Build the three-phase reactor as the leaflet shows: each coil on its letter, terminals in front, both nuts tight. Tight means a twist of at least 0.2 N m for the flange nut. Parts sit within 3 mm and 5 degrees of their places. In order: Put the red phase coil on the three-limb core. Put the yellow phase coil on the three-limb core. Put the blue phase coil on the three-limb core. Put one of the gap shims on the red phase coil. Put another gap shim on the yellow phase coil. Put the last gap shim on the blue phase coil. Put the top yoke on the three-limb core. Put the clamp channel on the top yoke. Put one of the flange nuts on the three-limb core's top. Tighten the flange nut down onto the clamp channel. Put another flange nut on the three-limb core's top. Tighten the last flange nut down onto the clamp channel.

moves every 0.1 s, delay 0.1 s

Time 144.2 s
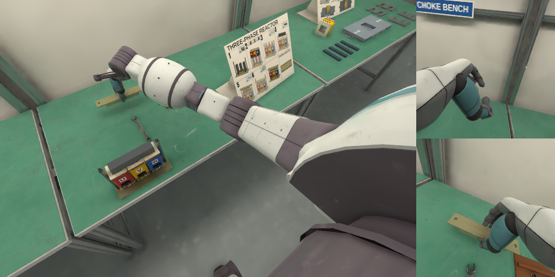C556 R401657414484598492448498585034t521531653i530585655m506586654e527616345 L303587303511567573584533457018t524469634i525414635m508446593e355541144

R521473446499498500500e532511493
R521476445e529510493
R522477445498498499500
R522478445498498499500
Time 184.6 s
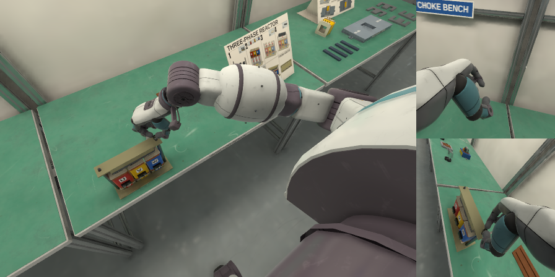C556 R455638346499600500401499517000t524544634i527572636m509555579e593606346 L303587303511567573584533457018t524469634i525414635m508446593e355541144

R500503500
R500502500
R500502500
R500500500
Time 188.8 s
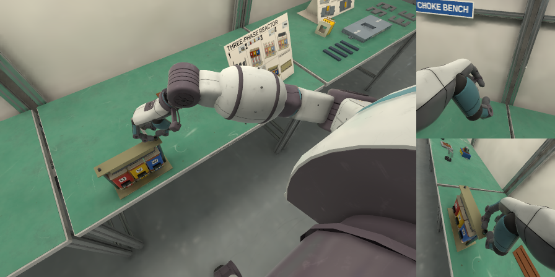C556 R455639346499600500401499517000t513549634i536567636m509556586e593606345 L303587303511567573584533457018t524469634i525414635m508446593e355541144

Rt509504497i496496497
Rt509505496i495496496
Rt509506496
Rt507506496i496495496
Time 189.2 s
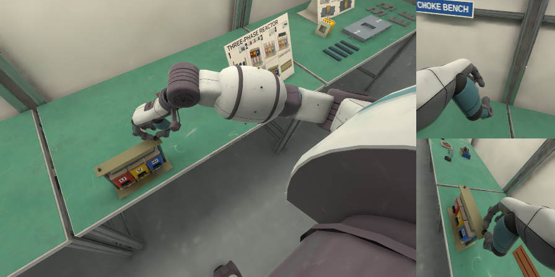C556 R455639346499600500401499517000t519545635i531570637m509556586e593606345 L303587303511567573584533457018t524469634i525414635m508446593e355541144

Rt506507496i498495497
Rt506507496
Rt502498499i500503500
Rt501495499i499505499
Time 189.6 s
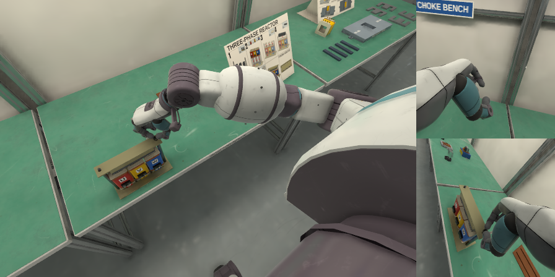C556 R455639346499600500401499517000t524544635i527571637m509556586e593606345 L303587303511567573584533457018t524469634i525414635m508446593e355541144

Rt499496500i500505500
R500500500t494498500i504503500
Rt490502500i510498500
Rt488505500i512495500
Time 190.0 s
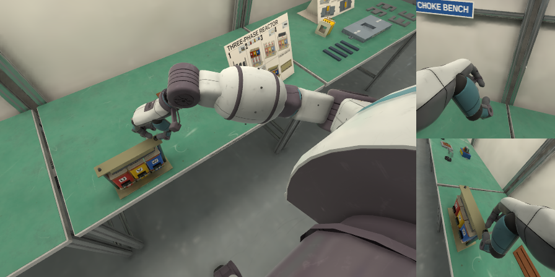C556 R455639346499600500401499517005t523540634i527576636m509556586e593606345 L303587303511567573584533457018t524469634i525414635m508446593e355541144

Rt492506500i508494500
Rt498507499i501493499
Rt504508499i496492498
Rt506509498i494492497
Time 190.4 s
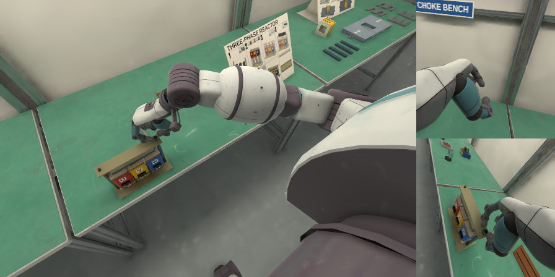C556 R455639346499600500401499517000t512546634i539570636m509556586e593606345 L303587303511567573584533457018t524469634i525414635m508446593e355541144

Rt507505499i496495498
hold
Rt508504498i497496497
Rt508504497i496496497
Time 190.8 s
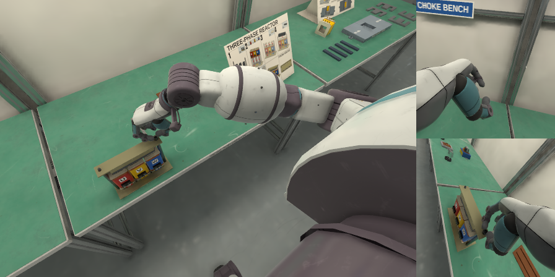C556 R455639346499600500401499517000t514548635i535568637m509556586e593606345 L303587303511567573584533457018t524469634i525414635m508446593e355541144

Rt509504497i496496497
Rt508505496i495495496
Rt508506496i496495496
R500501500
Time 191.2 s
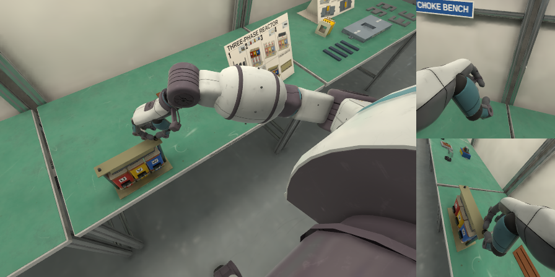C556 R455639346499600500401499517000t520545635i531570637m509556586e593606345 L303587303511567573584533457018t524469634i525414635m508446593e355541144

Rt506507496i499494497
Rt502499499i499501499
Rt502496499i499505499
Rt500495499
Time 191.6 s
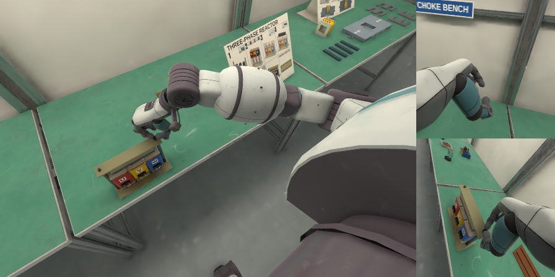C556 R455639346499600500401499517000t524544635i527571637m509556586e593606345 L303587303511567573584533457018t524469634i525414635m508446593e355541144

Rt497496500i503504500
Rt491500500i507500500
Rt488505500i511496500
Rt489507500i510494500
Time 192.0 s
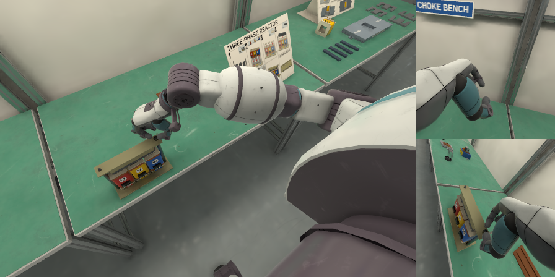C556 R455639346499600500401499517005t522540634i530576636m509556586e593606345 L303587303511567573584533457018t524469634i525414635m508446593e355541144

Rt495507500i504493500
Rt502507499i498493499
Rt507508498i495492497
Rt507506499i495494498
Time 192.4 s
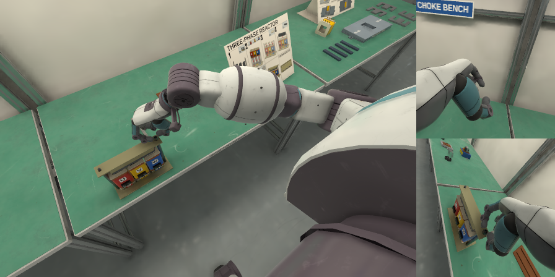C556 R455639346499600500401499517000t512548634i538568636m509556586e593606345 L303587303511567573584533457018t524469634i525414635m508446593e355541144

Rt507505499
Rt507504498i496496498
Rt508504497
Rt509504497i496496497
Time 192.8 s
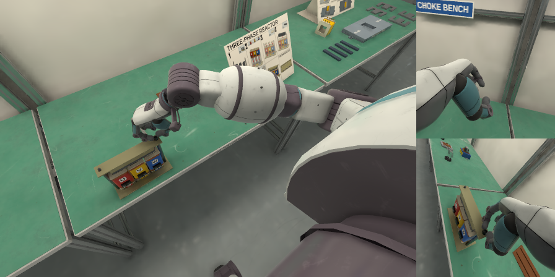C556 R455639346499600500401499517000t514548635i535568637m509556586e593606345 L303587303511567573584533457018t524469634i525414635m508446593e355541144

Rt509505496i496496496
Rt508506496i495496496
Rt507506496
Rt506507496
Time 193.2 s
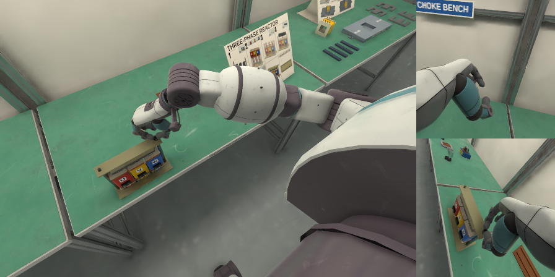C556 R455639346499600500401499517000t521545635i530571637m509556586e593606345 L303587303511567573584533457018t524469634i525414635m508446593e355541144

Rt503500499i499501500
Rt502497499i500503500
Rt501495499i499505500
Rt498496500i501505500
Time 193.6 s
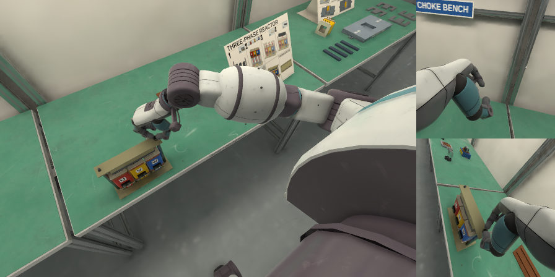C556 R455639346499600500401499517000t525544634i527572636m509556586e593606345 L303587303511567573584533457018t524469634i525414635m508446593e355541144

Rt493499500i505502500
Rt489503500i510497500
Rt488506500i511494500
Rt493507500i507493500
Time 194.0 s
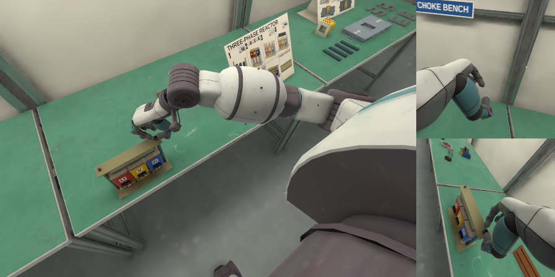C556 R455639346499600500401499517004t519541634i532575636m509556586e593606345 L303587303511567573584533457018t524469634i525414635m508446593e355541144

Rt499507500i500493499
Rt505508498i496492497
Rt507508498i495492497
Rt507505498i497496498
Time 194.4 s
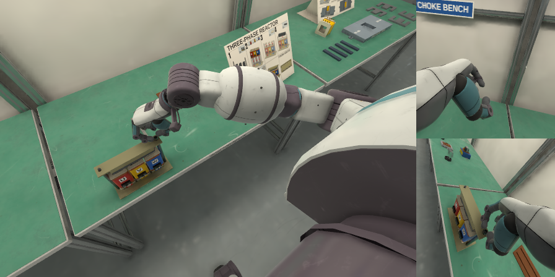C556 R455639346499600500401499517000t513549634i536566635m509556586e593606345 L303587303511567573584533457018t524469634i525414635m508446593e355541144

Rt507504498i496496498
R500501500t508504497i496497497
Rt509504497i496496497
Rt509505497i496496497
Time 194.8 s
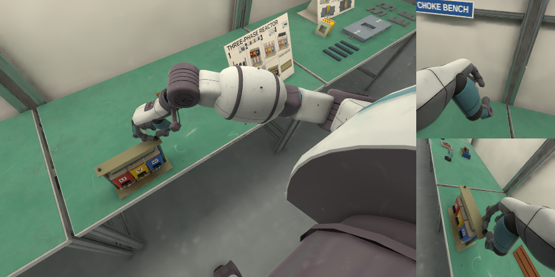C556 R455639346499600500401499517000t515547635i534568637m509556586e593606345 L303587303511567573584533457018t524469634i525414635m508446593e355541144

Rt509505497i496496497
Ri496495497
Rt506506496
Rt505507496
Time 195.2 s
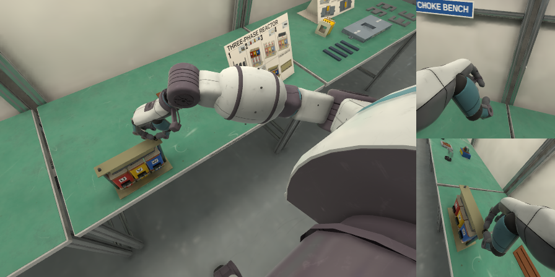C556 R455639346499600500401499517000t522545635i529571637m509556586e593606345 L303587303511567573584533457018t524469634i525414635m508446593e355541144

Rt502499499i498502499
Rt502496499i499505499
Rt500495499
Rt496497499i504504500
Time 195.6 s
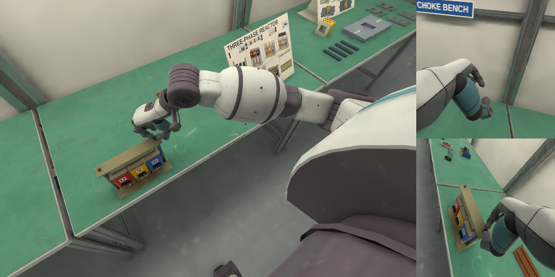C556 R455639346499600500401499517000t525544634i527572636m509556586e593606345 L303587303511567573584533457018t524469634i525414635m508446593e355541144

Rt490501500i508499500
Rt488505500i511495500
Rt490507500i508494500
Rt497507500i503494500
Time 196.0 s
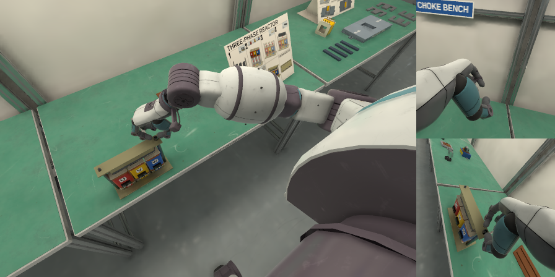C556 R455639346499600500401499517002t516542634i534574636m509556586e593606345 L303587303511567573584533457018t524469634i525414635m508446593e355541144

Rt503508499i497493499
Rt507508498i495492497
Rt507505499
hold
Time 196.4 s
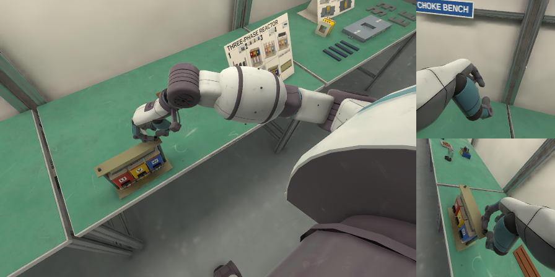C556 R455639346499600500401499517000t513549634i536567636m509556586e593606345 L303587303511567573584533457018t524469634i525414635m508446593e355541144

Rt507504498i496496497
Rt508504497
Rt509504497i495496497
Rt509505496i495495496
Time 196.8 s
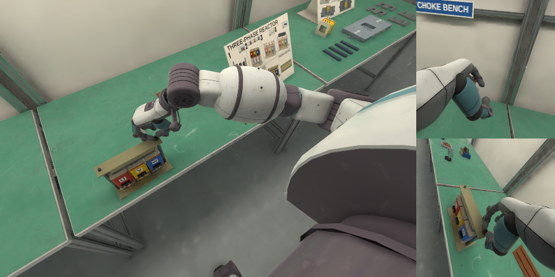C556 R455639346499600500401499517000t516547635i534569637m509556586e593606345 L303587303511567573584533457018t524469634i525414635m508446593e355541144

R500501499t509505496
Rt507506496i497495496
Rt506507496
Rt503500499i499501499
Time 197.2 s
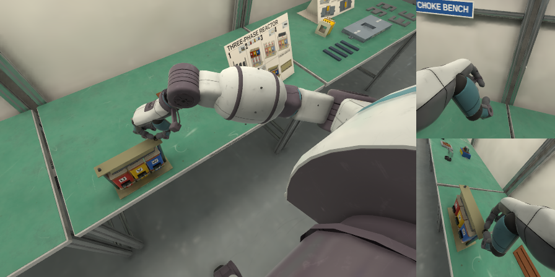C556 R455639346499600500401499517000t523544635i528571637m509556586e593606345 L303587303511567573584533457018t524469634i525414635m508446593e355541144

Rt502497499i500504500
Rt501495499i499505500
Rt497496500i502504500
Rt492499500i506501500
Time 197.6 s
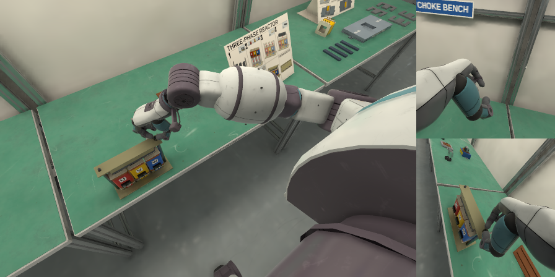C556 R455639346499600500401499517002t525542634i527574636m509556586e593606345 L303587303511567573584533457018t524469634i525414635m508446593e355541144

Rt488504500i510497500
Rt488506500i510494500
Rt494507500i506494500
Rt501507499i500493498
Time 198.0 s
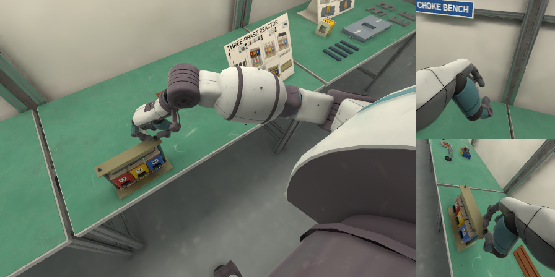C556 R455639346499600500401499517001t514543634i536573636m509556586e593606345 L303587303511567573584533457018t524469634i525414635m508446593e355541144

Rt506508498i495492497
Rt507508498i495492497
Rt506505499i496496499
Rt507504498
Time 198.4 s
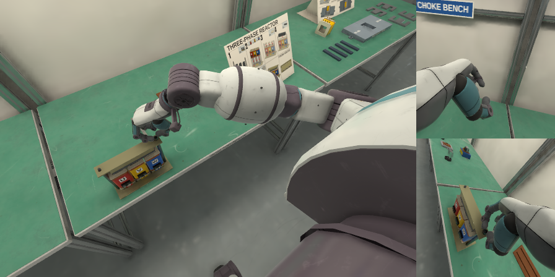C556 R455639346499600500401499517000t513549634i536567636m509556586e593606345 L303587303511567573584533457018t524469634i525414635m508446593e355541144

Rt508504497i496496497
Rt509504497i496496497
Rt509505497i496496497
Rt509506496i496496496
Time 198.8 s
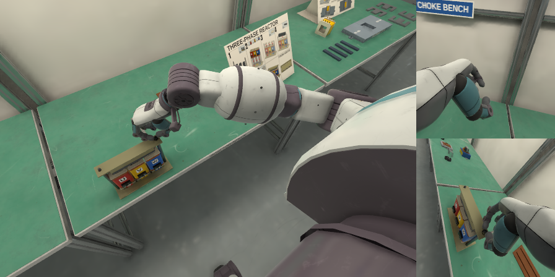C556 R455639346499600500401499517000t517546635i533569637m509556586e593606345 L303587303511567573584533457018t524469634i525414635m508446593e355541144

Rt507506496i496495497
Rt507507496
hold
Rt502498499i500503499
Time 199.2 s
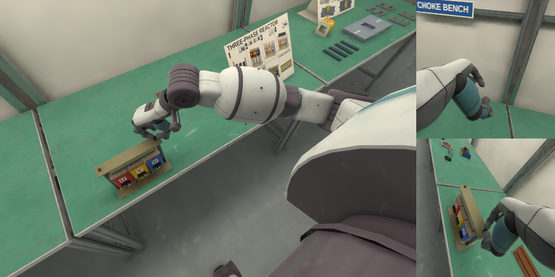C556 R455639346499600500401499517000t523544635i527571637m509556586e593606345 L303587303511567573584533457018t524469634i525414635m508446593e355541144

Rt501495499i500505499
Rt499495499
Rt494497500i504503500
Rt489502500i509498500
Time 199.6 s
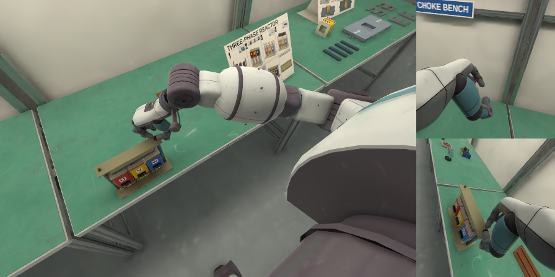C556 R455639346499600500401499517004t525541634i527575636m509556586e593606345 L303587303511567573584533457018t524469634i525414635m508446593e355541144

R500501500t488506500i511495500
Rt492507500i508494500
Rt498507499i502493499
Rt504508499i497492499
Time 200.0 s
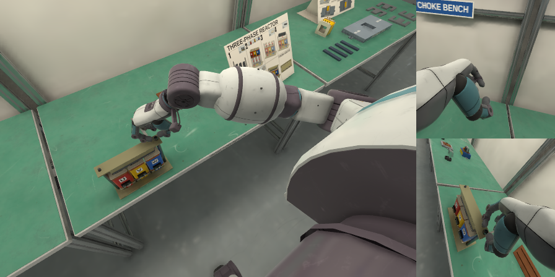C556 R455639346499600500401499517000t513545634i538571636m509556586e593606345 L303587303511567573584533457018t524469634i525414635m508446593e355541144

Rt507508498i495492497
Rt507505499i496495498
Ri496496498
Rt508504498i496496498
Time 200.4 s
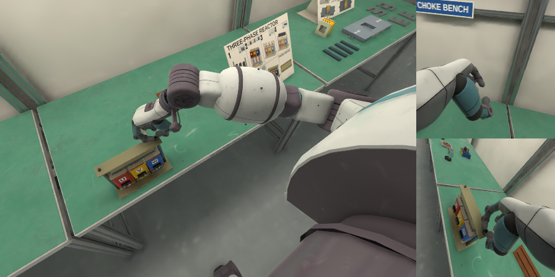C556 R455639346499600500401499517000t513549634i536566636m509556586e593606345 L303587303511567573584533457018t524469634i525414635m508446593e355541144

Rt509504497i496496497
Rt509505497i496496497
Rt509505496i496496496
Rt508506496i496495496
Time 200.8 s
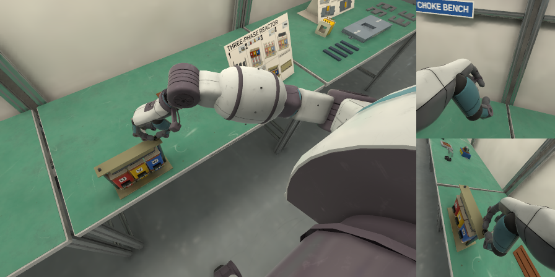C556 R455639346499600500401499517000t519546635i533569637m509556586e593606345 L303587303511567573584533457018t524469634i525414635m508446593e355541144

Ri497495496
Rt505507496
Rt502499499i498501499
R500500500t502496499i499504500
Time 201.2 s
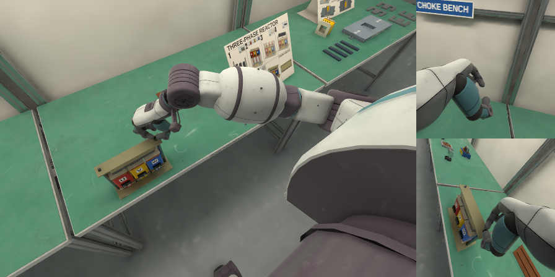C556 R455639346499600500401499517000t524544635i527571637m509556586e593606345 L303587303511567573584533457018t524469634i525414635m508446593e355541144

Rt501495499i499505500
Rt497496500i503504500
Rt491500500i508500500
Rt488505500i511496500
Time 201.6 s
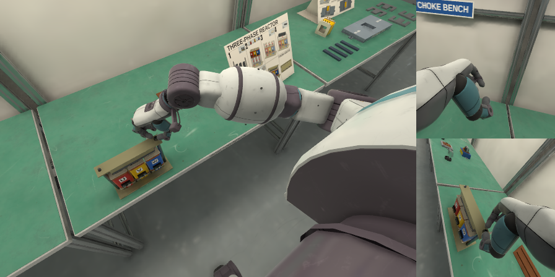C556 R455639346499600500401499517005t525540634i527575636m509556586e593606345 L303587303511567573584533457018t524469634i525414635m508446593e355541144

Rt489507500i510494500
Rt495507500i504494500
Rt502508499i498493498
Rt506508498i494492497
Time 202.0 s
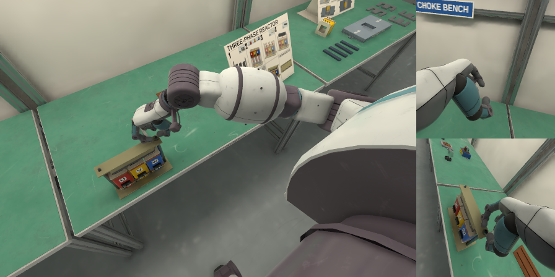C556 R455639346499600500401499517000t512546634i539570636m509556586e593606345 L303587303511567573584533457018t524469634i525414635m508446593e355541144

Rt507506499
hold
Rt508504498i497496498
Rt508504497i496496497
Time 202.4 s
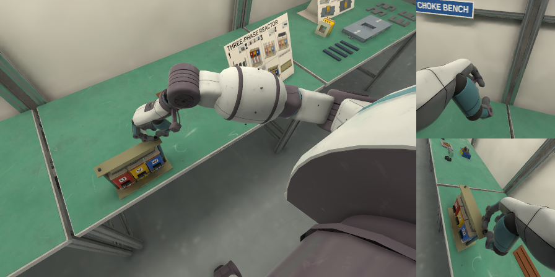C556 R455639346499600500401499517000t514548635i535568636m509556586e593606345 L303587303511567573584533457018t524469634i525414635m508446593e355541144

Rt509504497i496496497
Rt509505496i496496496
Rt508506496i496495496
Rt507506496
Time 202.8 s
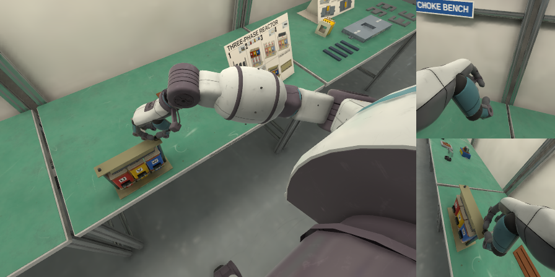C556 R455639346499600500401499517000t520545635i532570637m509556586e593606345 L303587303511567573584533457018t524469634i525414635m508446593e355541144

Rt506507496i498494497
Rt503500499i499501500
Rt502497499i499503500
Rt501495499i499505500
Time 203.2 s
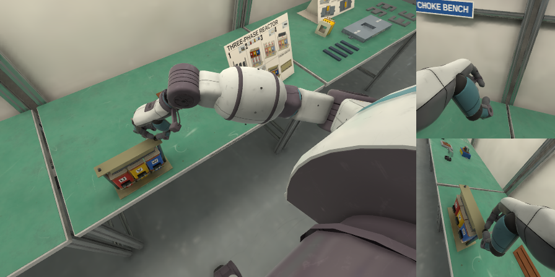C556 R455639346499600500401499517000t524544635i527571636m509556586e593606345 L303587303511567573584533457018t524469634i525414635m508446593e355541144

Rt498496500i501505500
Rt493499500i505502500
Rt489503500i510497500
Rt488506500i511494500
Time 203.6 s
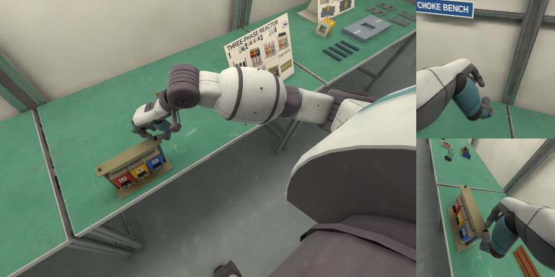C556 R455639346499600500401499517005t523540634i528576636m509556586e593606345 L303587303511567573584533457018t524469634i525414635m508446593e355541144

Rt493507500i507493500
Rt499507499i500493498
Rt505508498i495492497
Rt507508498i495492497
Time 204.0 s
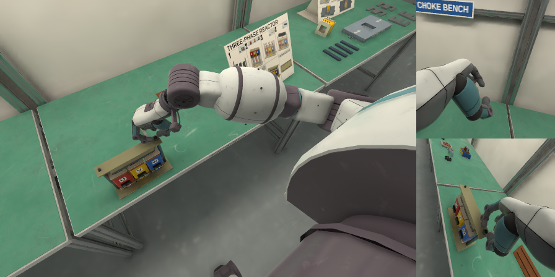C556 R455639346499600500401499517000t512547634i538569636m509556586e593606345 L303587303511567573584533457018t524469634i525414635m508446593e355541144

Rt507505499i497496499
R500501500i497496498
Rt508504497i496497497
Rt509504497i496496497
